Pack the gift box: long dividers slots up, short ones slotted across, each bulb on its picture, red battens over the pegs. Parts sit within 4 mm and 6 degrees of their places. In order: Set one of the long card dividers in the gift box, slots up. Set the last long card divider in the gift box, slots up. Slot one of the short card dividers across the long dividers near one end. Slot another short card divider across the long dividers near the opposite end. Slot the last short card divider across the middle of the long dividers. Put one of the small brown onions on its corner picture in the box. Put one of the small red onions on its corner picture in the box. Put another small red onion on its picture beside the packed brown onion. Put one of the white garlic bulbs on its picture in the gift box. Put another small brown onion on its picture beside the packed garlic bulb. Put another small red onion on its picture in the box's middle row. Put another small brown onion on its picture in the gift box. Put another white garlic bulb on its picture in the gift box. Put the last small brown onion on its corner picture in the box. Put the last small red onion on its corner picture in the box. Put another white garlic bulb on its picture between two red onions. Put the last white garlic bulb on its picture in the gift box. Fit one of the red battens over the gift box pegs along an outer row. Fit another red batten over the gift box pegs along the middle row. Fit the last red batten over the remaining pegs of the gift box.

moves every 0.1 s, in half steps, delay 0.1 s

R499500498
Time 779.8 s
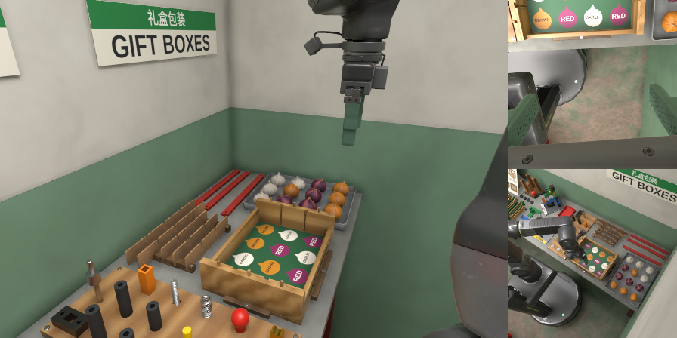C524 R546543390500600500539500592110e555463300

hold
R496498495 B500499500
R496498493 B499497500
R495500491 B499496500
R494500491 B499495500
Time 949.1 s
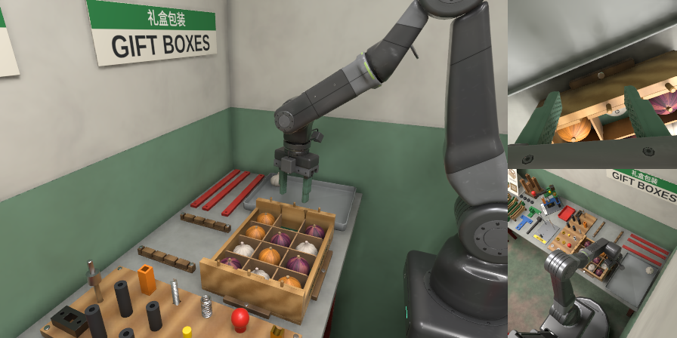C524 R527601440499600499572500431062e580480392

R491506621502526499500
R491508619502526499500
R489510619502528499500
R488510617502528499500
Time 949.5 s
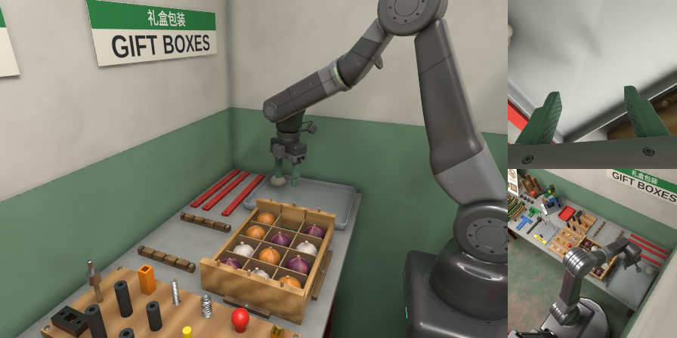C524 R525603466500600499556500417062e572487407

R490514617500526500500
R491518612500526500500
R493524589502520499500
R496524561502514501500
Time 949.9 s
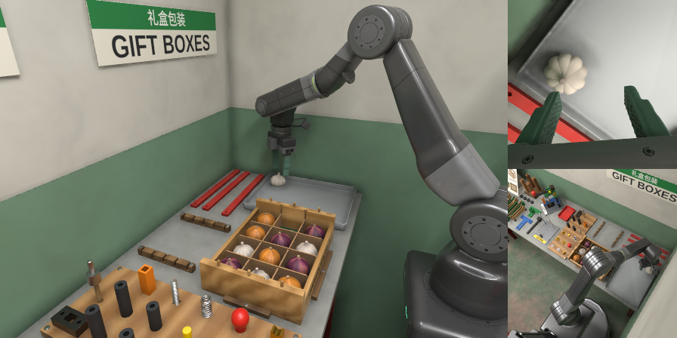C524 R522607492500600499538499408062e565498424

R498514530502508501500
hold
hold
hold
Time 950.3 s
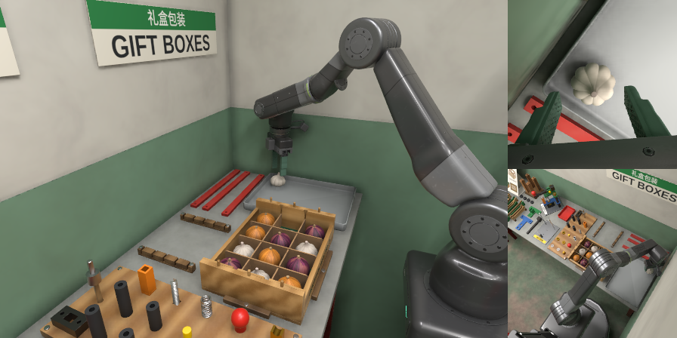C524 R522610498500600500534500406062e563503430

hold
hold
hold
R501496496
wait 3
R501518496
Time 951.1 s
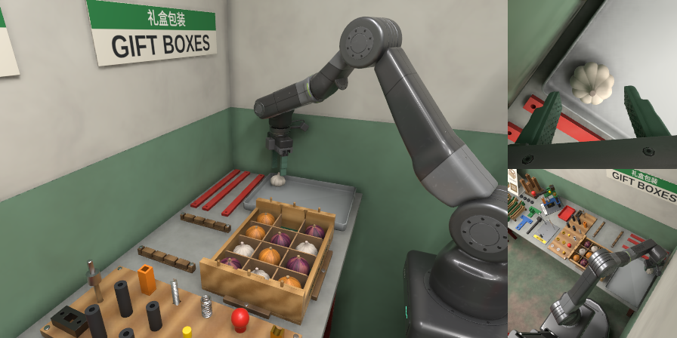C524 R522609498500600500534500406062e563503429

R499536496
R499542496
R499536498
R501520498
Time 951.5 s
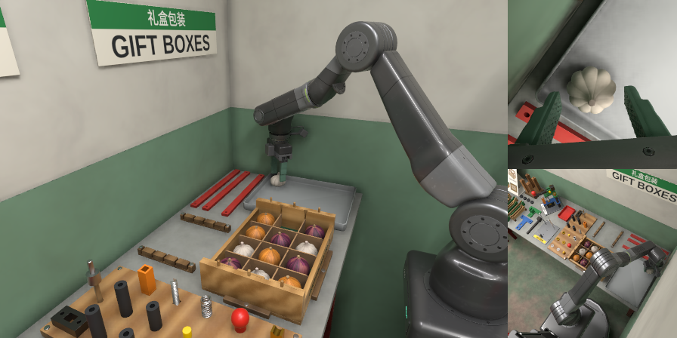C524 R522616497500600500534500406062e561506431

R501504498
hold
R501498498500500500495
R501498498
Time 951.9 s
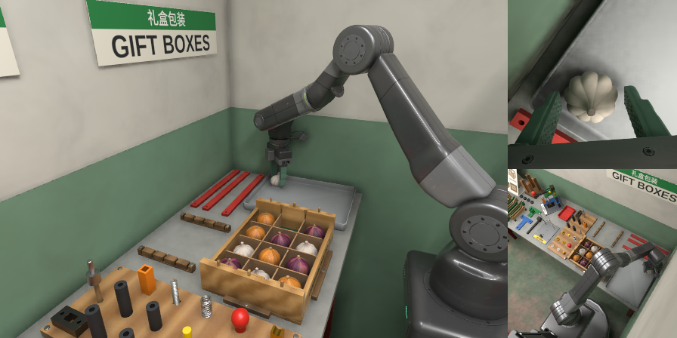C524 R522619497500600500534500406062e561507432

hold
hold
R499498498500500500495
hold
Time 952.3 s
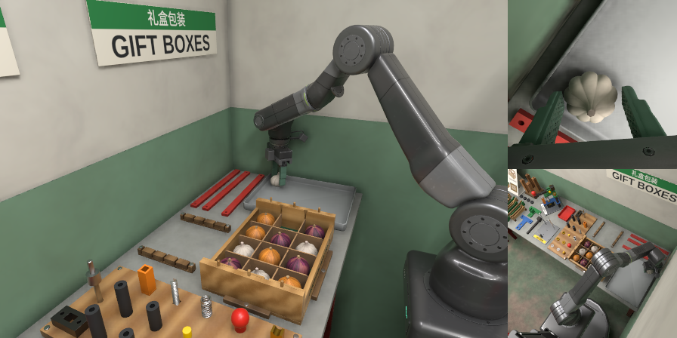C524 R522619497500600500534500406053e561507432

R501498498500500500495
hold
R501498498500500500495
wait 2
R501470498
R500442494
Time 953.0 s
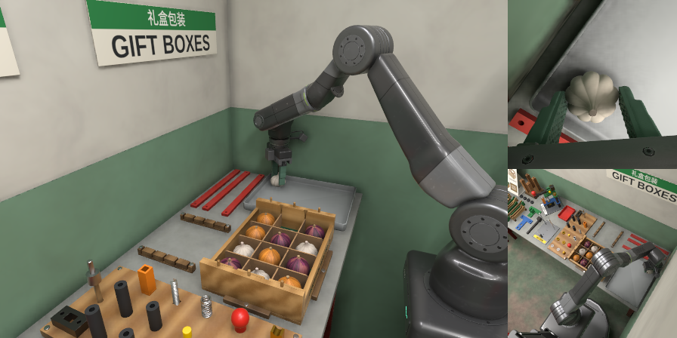C524 R522619497500600499534499406052e561507432

R502430468502494499500
R501436435500488500500
R501442406500486500500
R504450387500482500500
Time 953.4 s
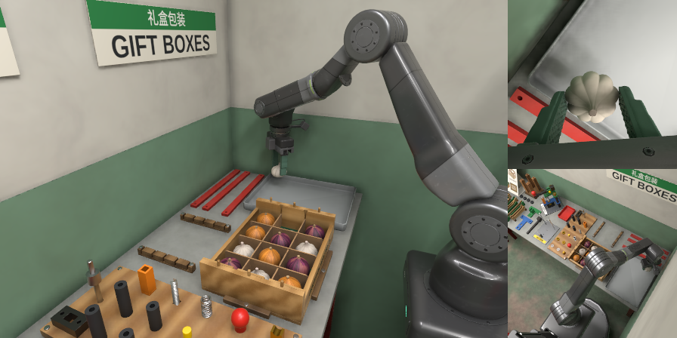C524 R522606490500600500538500408052e565499424

R504458377500480500500
R503466375498480499500
R503474375498480499500
R505480372498480501500
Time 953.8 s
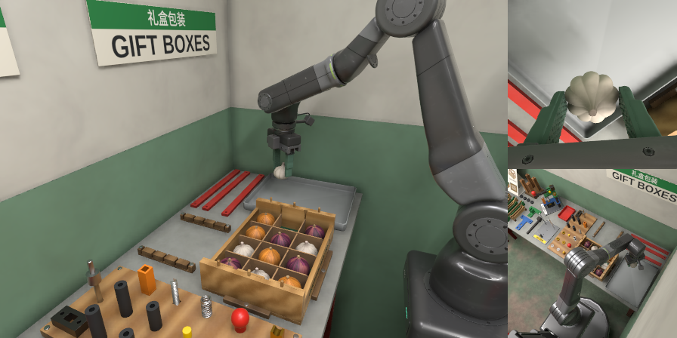C524 R522596465500600500551500414052e573487406

R504488370498480501500
R505498372500480500500
R503516381500480500500
R503534396498482501500
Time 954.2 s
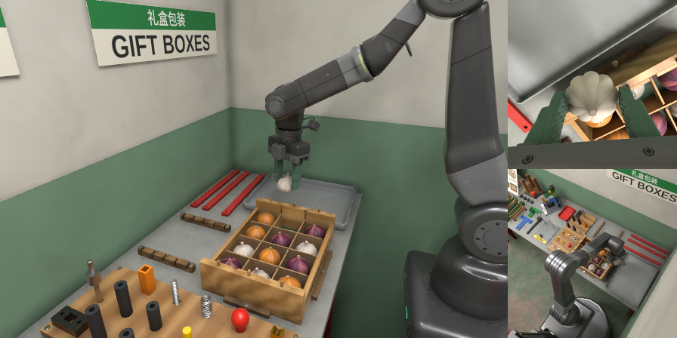C524 R523594437500600500564500423052e581480391

R502550431498490501500
R501552466498496501500
R501534487
hold
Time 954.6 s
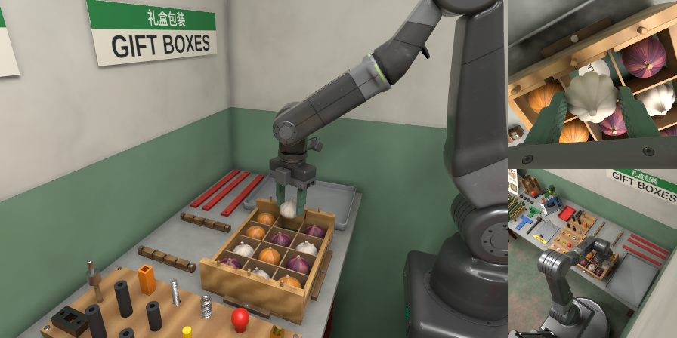C524 R523604421500600500570500429052e579480386

R502500499
hold
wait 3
R501500502
hold
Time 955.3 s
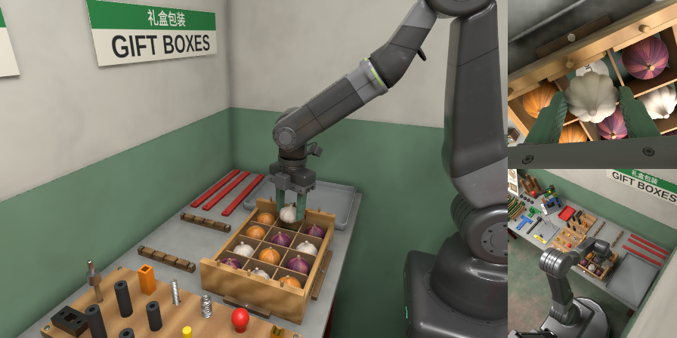C524 R523605420500600499570500429052e578480386

hold
R502498499
hold
R502510499
R502530499500498500500
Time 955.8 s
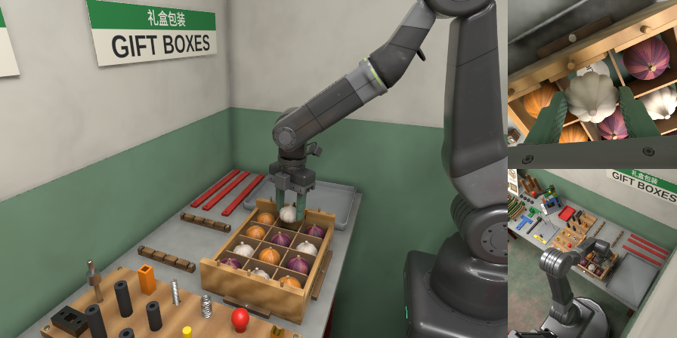C524 R523606421500600499570500429052e578480387

R502534499500498500510
R502518499500500500506
hold
hold
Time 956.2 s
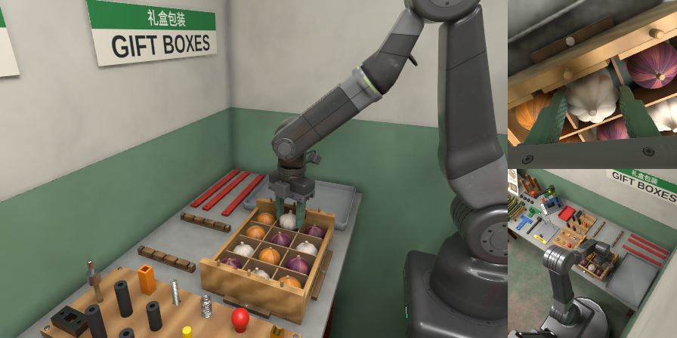C524 R523611421500600499571499429053e574482388

hold
hold
hold
hold
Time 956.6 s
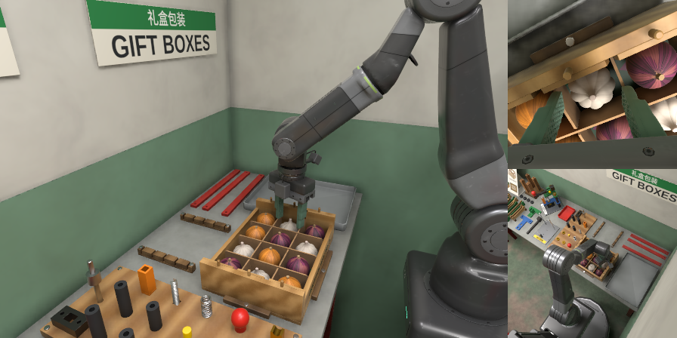C524 R523611421500600499571499429058e574482388

hold
hold
R500472500500500500473
R496446507500498500500
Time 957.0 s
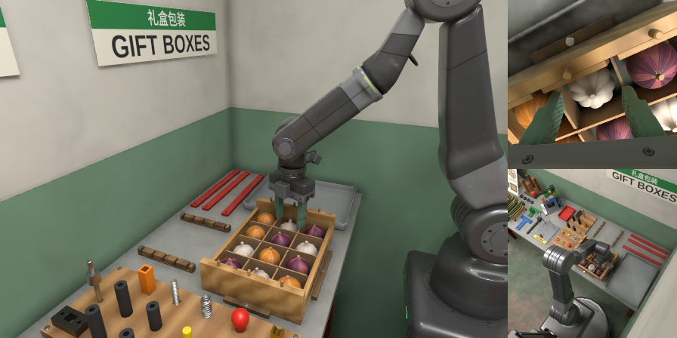C524 R523610420500600499571499429058e574482388

R484444533500494500500
R471458562500490500500
R460478588500486500500
R451494602500482500500
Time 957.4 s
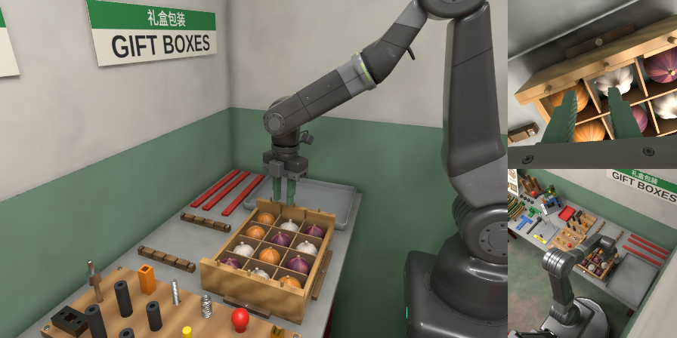C524 R518600430500600499575499434031e577481389

R447508610502480499500
R447516610502480501500
R448524607501480502500
R450528607500482500500
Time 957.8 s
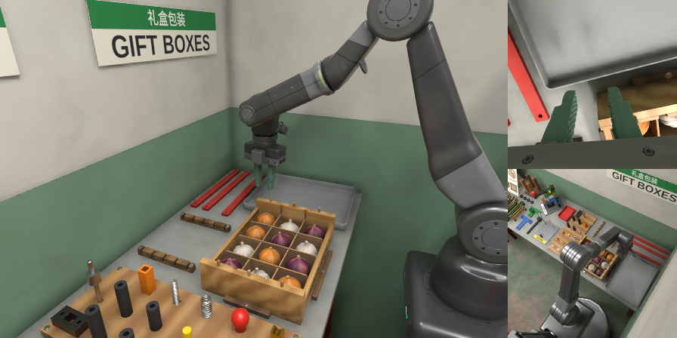C524 R506602454500600499584500446031e565489402

R450536605502482499500
R453540600502482501500
R463542578502486501500
R475540552502490501500
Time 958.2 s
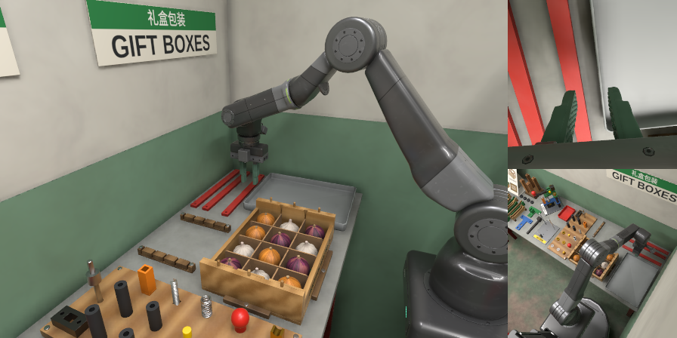C524 R496610477501600499591499458031e552504417

R488524526
hold
hold
hold
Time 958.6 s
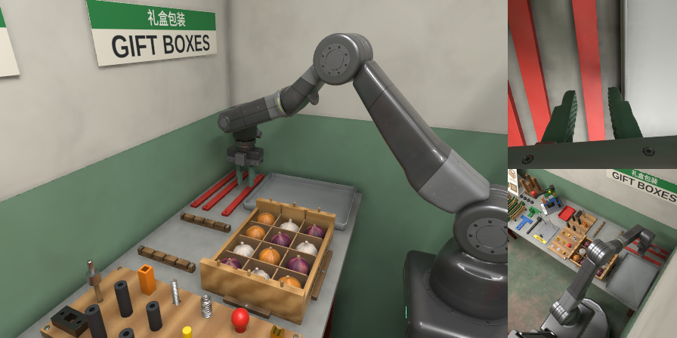C524 R493615483500600500592500460031e548511423

R499498498
hold
R499508498
R499522498
R499532498
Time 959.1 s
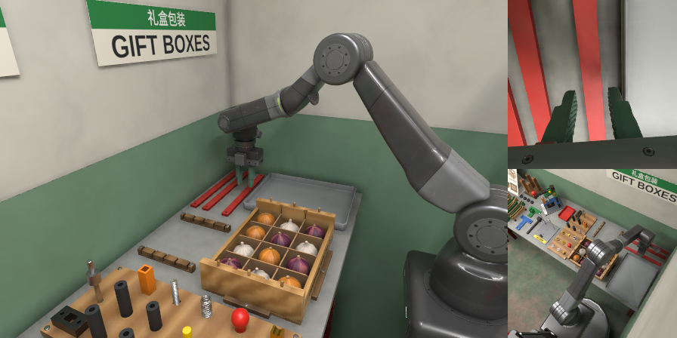C524 R493616483500600500592500460031e548511423

R499534498
R501524498
R501510498
R501500498
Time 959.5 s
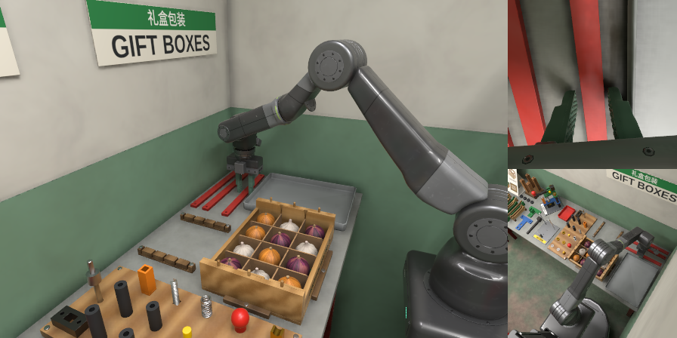C524 R493623483500600500592500460031e546514424

R501498498498500501500
R501498498498500501469
hold
hold
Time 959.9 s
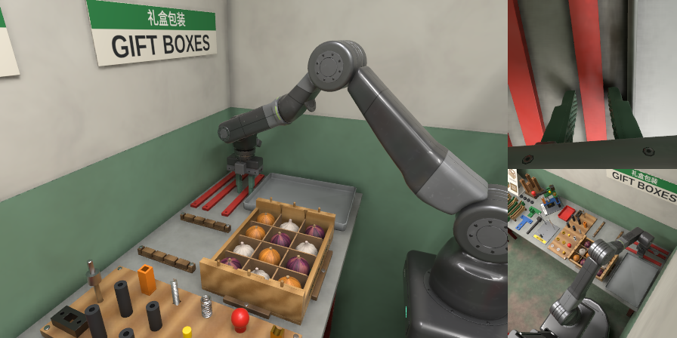C524 R493623482500600499592500460031e546514425

hold
hold
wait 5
R501496498
hold
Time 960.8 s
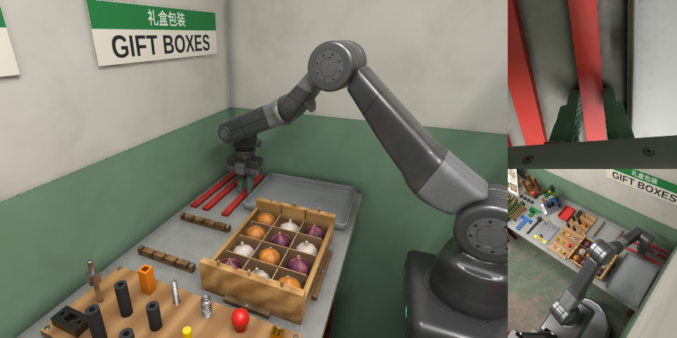C524 R493623482500600499592500460021e546514425

hold
hold
R501470498
R503440495
R510428475
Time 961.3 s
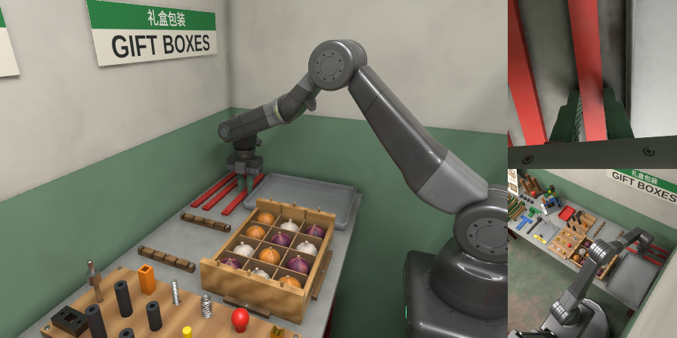C524 R493621482500600499592500460021e546513424

R519436449
R531444417
R541452393500502500500
R545460382
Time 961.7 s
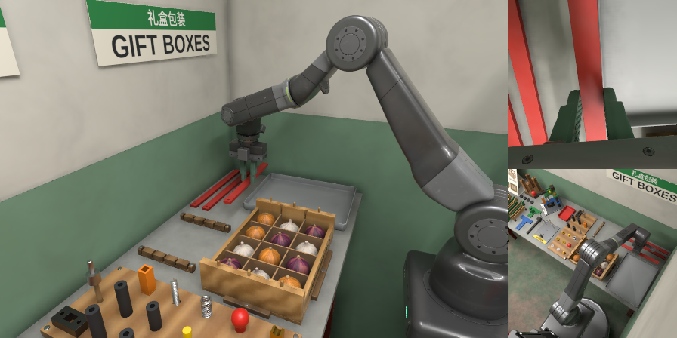C524 R497607472500600500592500460021e554501415

R547468382
R547474382
R546478380
R545480378
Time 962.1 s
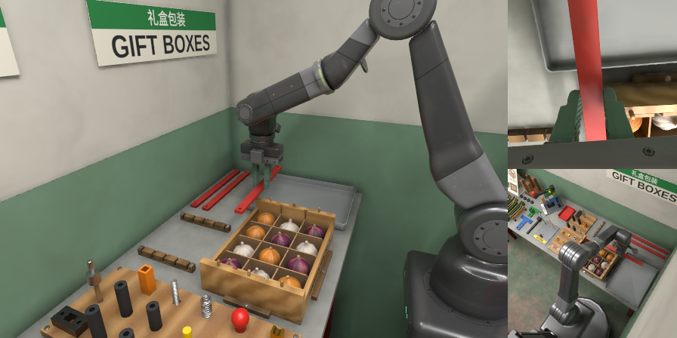C524 R507599446499600500591501460021e567487398

R547482377498502499500
R548488379
R548492379500502500500
R545496378
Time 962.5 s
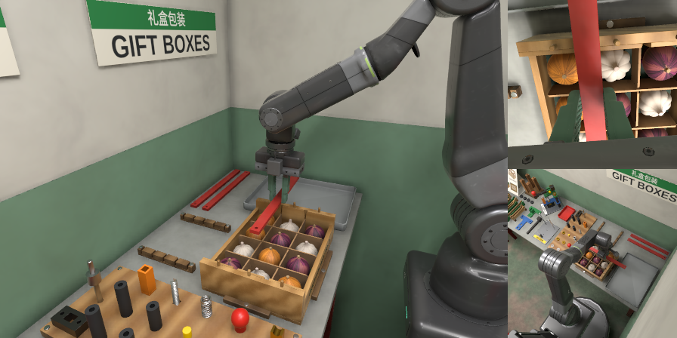C524 R517596419500600500591500459021e580479384

R545502382
R535516408
R524524435
R512518468498502499500
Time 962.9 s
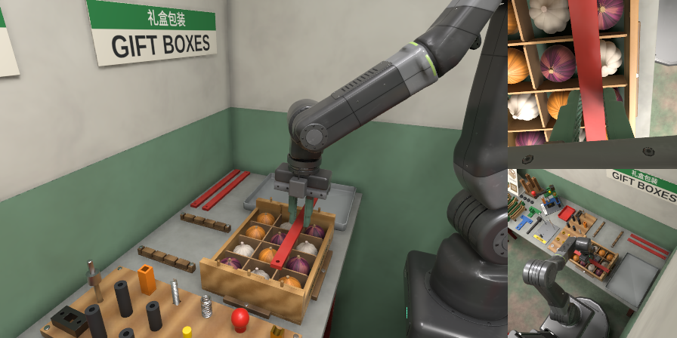C524 R526597394500600501591501458021e592476376

R504504491498502501500
hold
hold
hold
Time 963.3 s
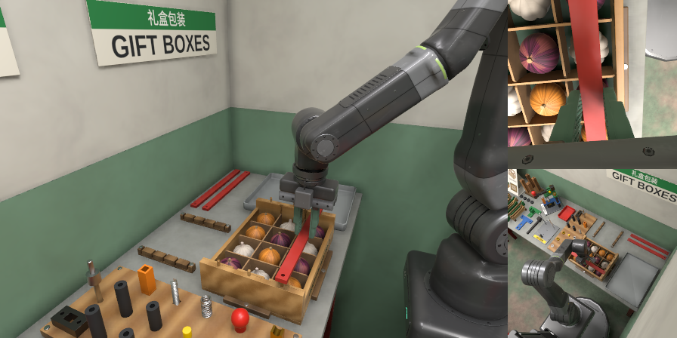C524 R528599390500600500591500457021e592476375

hold
R501500502
hold
R500500500
R500500500
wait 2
R501504502
R501508502
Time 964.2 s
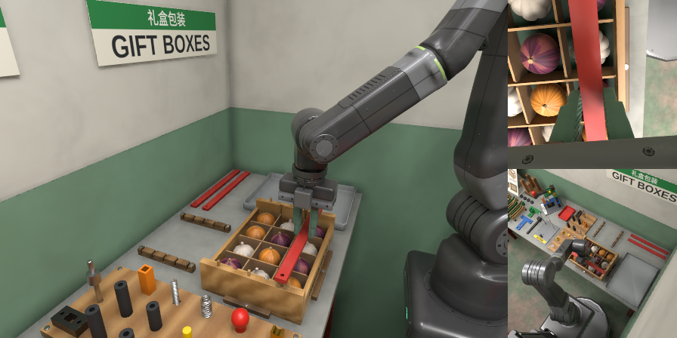C524 R527599390500600500591500458021e592476375

R502508501
R502508499
R502504499
R502502499
